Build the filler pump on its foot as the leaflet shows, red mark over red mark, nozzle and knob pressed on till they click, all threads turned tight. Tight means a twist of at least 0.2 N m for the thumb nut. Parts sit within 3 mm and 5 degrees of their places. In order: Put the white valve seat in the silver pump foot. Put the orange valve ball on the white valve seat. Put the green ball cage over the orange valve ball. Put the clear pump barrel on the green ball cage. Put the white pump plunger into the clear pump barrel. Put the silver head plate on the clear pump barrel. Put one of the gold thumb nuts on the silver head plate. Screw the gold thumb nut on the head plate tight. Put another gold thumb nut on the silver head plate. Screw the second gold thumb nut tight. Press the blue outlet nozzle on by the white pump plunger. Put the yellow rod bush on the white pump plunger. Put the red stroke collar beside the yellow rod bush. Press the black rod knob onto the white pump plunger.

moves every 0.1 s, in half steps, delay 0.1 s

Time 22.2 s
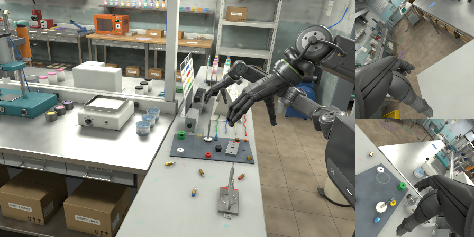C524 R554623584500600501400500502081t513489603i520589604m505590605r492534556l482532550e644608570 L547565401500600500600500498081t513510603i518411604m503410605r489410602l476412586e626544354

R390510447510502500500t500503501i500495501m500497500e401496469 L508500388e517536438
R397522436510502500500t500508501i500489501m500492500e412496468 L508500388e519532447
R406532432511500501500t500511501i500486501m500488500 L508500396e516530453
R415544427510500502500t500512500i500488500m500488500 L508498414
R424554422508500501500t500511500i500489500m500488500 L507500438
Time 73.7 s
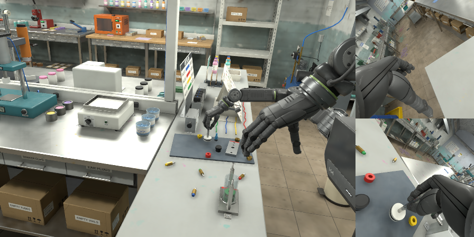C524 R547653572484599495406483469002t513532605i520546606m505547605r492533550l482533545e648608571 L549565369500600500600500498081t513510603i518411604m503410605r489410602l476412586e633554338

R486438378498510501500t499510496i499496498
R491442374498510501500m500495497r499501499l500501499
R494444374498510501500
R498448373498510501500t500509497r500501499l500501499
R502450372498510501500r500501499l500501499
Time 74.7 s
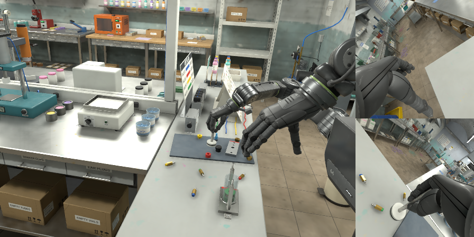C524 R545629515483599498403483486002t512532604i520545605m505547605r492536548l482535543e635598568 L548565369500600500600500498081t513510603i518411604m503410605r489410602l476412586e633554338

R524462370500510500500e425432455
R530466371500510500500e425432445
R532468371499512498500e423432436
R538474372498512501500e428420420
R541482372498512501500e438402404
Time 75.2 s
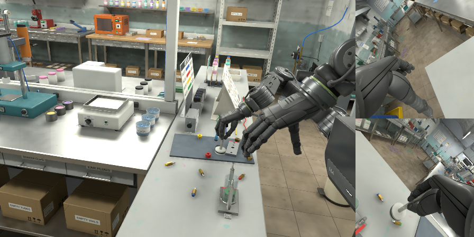C524 R550622486483599500402483494002t512532604i520545605m505547605r492536548l482535543e619583557 L548565369500600500600500498081t513510603i518411604m503410605r489410602l476412586e633554338

R541504382498510501500e452396392
R539528399499510498500e457414393
R527550435e463456422
R515556470
R506542495
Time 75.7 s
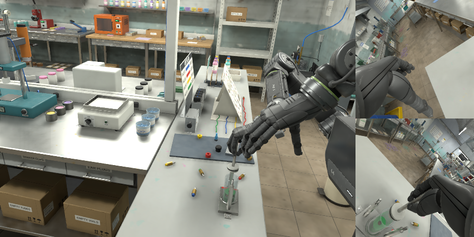C524 R558626464483599501401483501002t512532604i520545605m505547605r492536548l482535543e607564536 L549565368500600500600500498081t513510603i518411604m503410605r489410602l476412586e633554338

hold
R503504503
hold
hold
hold
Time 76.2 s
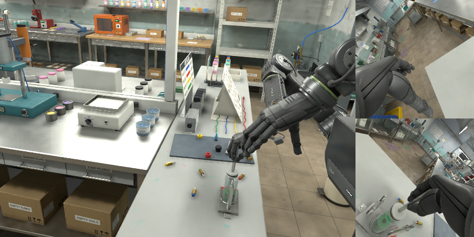C524 R558630464483599500401483501002t512532604i520545605m505547605r492536548l482535543e605566534 L549565368500600500600500498081t513510603i518411604m503410605r489410602l476412586e633554338

hold
R501498504
R502498506
hold
hold
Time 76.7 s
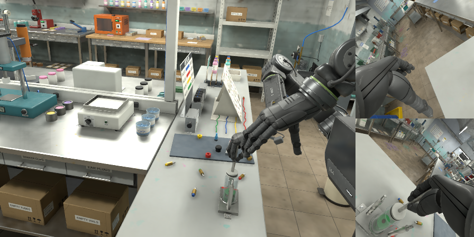C524 R558630464483599500401483501002t512532604i520545605m505547605r492536548l482535543e605566534 L549565368500600500600500498081t513510603i518411604m503410605r489410602l476412586e633554338

hold
R502504499500500497500
R502508499501500494500
R502512499
R502514499500500497500
R503516500
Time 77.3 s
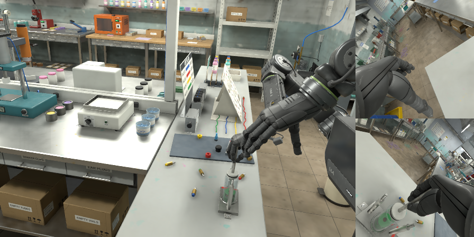C524 R558632464486599500401486501002t512532604i520545605m505547605r492536548l482535543e604567534 L549565368500600500600500498081t513510603i518411604m503410605r489410602l476412586e633554338

R503520500
R501526502
R501534502
R501540502e484514493
R501542502t500509497i500497499r500501499
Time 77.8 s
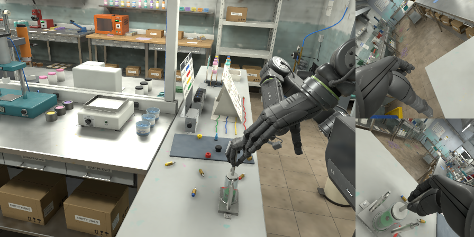C524 R558636464486599500401486501001t512532604i520545605m505547605r492536548l482535543e602569533 L549565368500600500600500498081t513510603i518411604m503410605r489410602l476412586e633554338

R501544502
R501546502
R501546502
R503546503
R503546503
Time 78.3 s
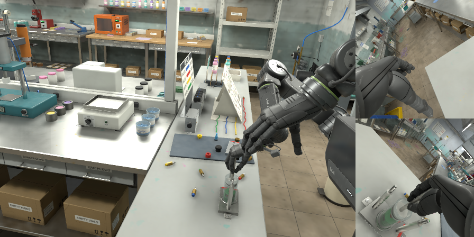C524 R558643464486599501401486501001t512532604i520545605m505547605r492536547l482535543e599572532 L549565368500600500600500498081t513510603i518411604m503410605r489410602l476412586e632554338

R503546503
R501540502
R501532502e488514492
R501522502
hold
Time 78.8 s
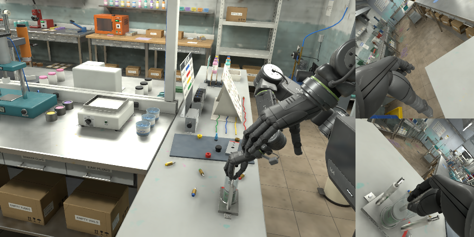C524 R558650464486599501401486501001t512532604i520545605m505547605r492536547l482535543e596576531 L549565368500600500600500498081t513510603i518411604m503410605r489410602l476412586e632554338

R501506502
R501502502
R501500502
hold
hold
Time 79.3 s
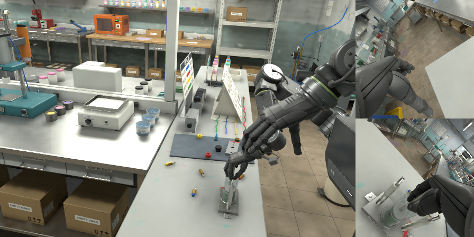C524 R558650464486599500401486501001t512532604i520545605m505547605r492536547l482535543e596576531 L549565368500600500600500498081t513510603i518411604m503410605r489410602l476412586e632554338

hold
Rt500505499i500499500m500497499
R501500502t500499500i500499500m500499500
R501498502i500501500m500501500
R501494502t500498500i500502500m500502500
R503488500t500498500i500503500m500503500
R503482500t500497500i500503500m500503500
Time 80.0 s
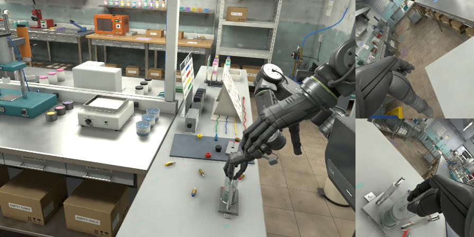C524 R558650464486599501401486501004t512531604i521545605m505548605r492536547l482535543e596575531 L549565368500600500600500498081t513510603i518411604m503410605r489410602l476412586e633554338

R503476500i500503500
R503470500i500503500m500501500r500500501l500500501
R501460502t500495500i500507500m500504500r500498505l501498503
R502456506i499506500r500499504l500499503e522474508
R499458524499502498500t501496500r500498506l501498504
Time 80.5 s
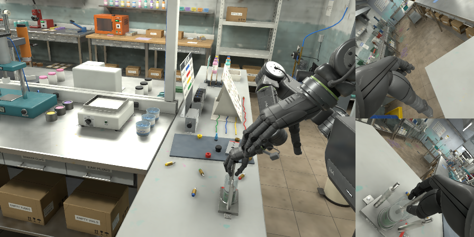C524 R558645464486599501401486501012t512527604i521551605m505552605r492536548l482535544e598573532 L549565368500600500600500498081t513510603i518411604m503410605r489410602l476412586e633554338

R496466549500504497500l500500503
R492482583500508497500m500501500r500499504
R493496609499510496500l500500501e562526583
R495508625499512496500l500500501e573538590
R499516629501512494500t500497500i500503500m500503500e578550591
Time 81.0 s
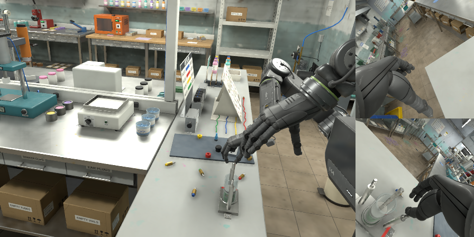C524 R556638476488599501401488505020t513523604i520555605m505556605r492534555l482534548e608572543 L549565368500600500600500498081t513510603i518411604m503410605r489410602l476412586e633554338

R506522629501512494500t500492500i500508500m500508500e581578591
R510524628501510494500t500486500i500514500m500513500e586594585
R515526627501510494500t500483500i500517500m500517500e596598577
R519528626502510496500t500486500i500513500l500499501e599596562
R525530624502512496500e600592548
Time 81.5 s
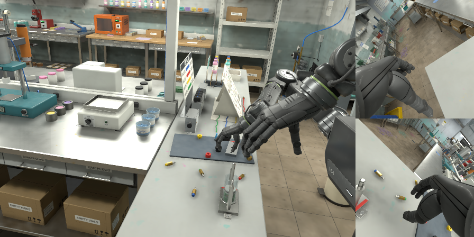C524 R557643505492600500401492513044t513511605i520568605m505568605r492534555l482534549e627589563 L549565369500600500600500498081t513510603i518411604m503410605r489410602l476412586e633554338

R529534623502512496500e603590538
R535534620499512496500t500499500
R540536619499510496500
R546538617501510494500
R548542613501512494500
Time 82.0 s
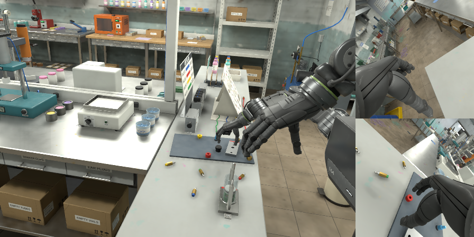C524 R564650532496600500402496521060t513503605i520575605m505575605r492534555l482533550e651609571 L549565369500600500600500498081t513510603i518411604m503410605r489410602l476412586e633554338

R551544608501512494500
R551548598499512496500e578544486
R544548577e561538484
R534544555500506497500
R519528531
